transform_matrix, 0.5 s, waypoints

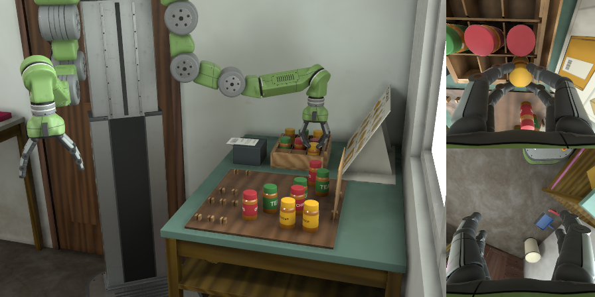R 462 -259 1021, 0 0 -100, 0 100 0, 126, tips 18 -74 147, 18 74 147, -18 74 147, -18 -74 147. L 205 655 895, 0 0 -100, 55 84 0, 17, tips 19 16 145, 18 -17 145, -18 -17 145, -18 17 145. Base. Camera 1774 -181 1502, -90 28 -33, 30 95 -2
right matrix: -1.000 0.000 -0.001 0.462 0.000 1.000 -0.001 -0.259 0.001 -0.001 -1.000 1.021; gripper: 0.126; thumb: 0.018 -0.074 0.147; index: 0.018 0.074 0.147; middle: -0.018 0.074 0.147; ring: -0.018 -0.074 0.147
left matrix: -0.835 0.550 -0.001 0.205 0.550 0.835 -0.001 0.655 0.000 -0.002 -1.000 0.895; gripper: 0.017; thumb: 0.019 0.016 0.145; index: 0.018 -0.017 0.145; middle: -0.018 -0.017 0.145; ring: -0.018 0.017 0.145
base: 0.000 0.000 0.000

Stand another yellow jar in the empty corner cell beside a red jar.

right matrix: -1.000 0.000 -0.001 0.462 0.000 1.000 -0.001 -0.260 0.001 -0.001 -1.000 1.021
left matrix: -0.837 0.547 0.002 0.205 0.547 0.837 -0.001 0.655 -0.002 0.000 -1.000 0.891; gripper: 0.023; thumb: 0.019 0.020 0.146; index: 0.018 -0.020 0.146; middle: -0.018 -0.020 0.146; ring: -0.018 0.021 0.146
